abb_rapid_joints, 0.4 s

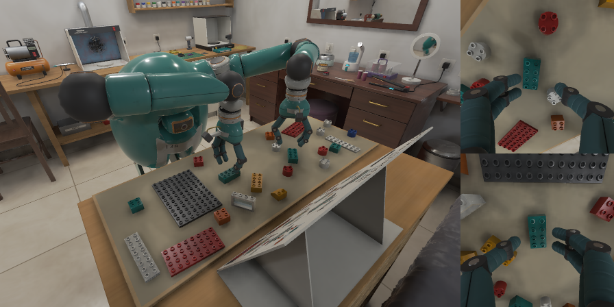R joints 132 43 -86 103 -70 83 85, 431 9 916, -4 -1 -100, -100 -2 4, 46, tips 0 -34 145, 12 30 146, -12 30 146. L joints 117 81 -74 114 -77 91 -74, 474 235 929, 2 1 -100, -69 -72 -2, 49, tips 0 35 146, 12 -31 147, -12 -31 147. Torso joints 373. Base. Camera 886 -332 1334, -66 50 -56, 62 79 -2
T_ROB_R: MoveAbsJ [132.3,43.3,-85.6,103.0,-70.4,83.2,85.0], vmax, fine, tool0;
T_ROB_R: g_MoveTo 45.9;
T_ROB_R: Set_thumb [0.0,-33.5,145.2];
T_ROB_R: Set_index [11.5,29.5,146.4];
T_ROB_R: Set_middle [-11.5,29.5,146.4];
T_ROB_L: MoveAbsJ [116.5,80.9,-74.0,113.5,-76.7,91.5,-74.0], vmax, fine, tool0;
T_ROB_L: g_MoveTo 48.8;
T_ROB_L: Set_thumb [0.0,34.7,145.8];
T_ROB_L: Set_index [11.5,-31.2,146.8];
T_ROB_L: Set_middle [-11.5,-31.2,146.8];
Set_torso [372.6];
Set_base [0.0,0.0,0.0];

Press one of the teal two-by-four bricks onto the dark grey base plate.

T_ROB_R: MoveAbsJ [131.9,43.1,-85.6,102.8,-70.6,82.9,84.7], vmax, fine, tool0;
T_ROB_R: g_MoveTo 48.2;
T_ROB_R: Set_thumb [0.0,-33.1,145.8];
T_ROB_R: Set_index [11.5,31.8,146.8];
T_ROB_R: Set_middle [-11.5,31.8,146.8];
T_ROB_L: MoveAbsJ [114.3,80.9,-74.5,112.3,-79.0,89.9,-78.4], vmax, fine, tool0;
T_ROB_L: g_MoveTo 48.3;
T_ROB_L: Set_thumb [0.0,33.3,145.9];
T_ROB_L: Set_index [11.5,-32.5,147.0];
T_ROB_L: Set_middle [-11.5,-32.5,147.0];
Set_base [-0.1,0.2,0.0];
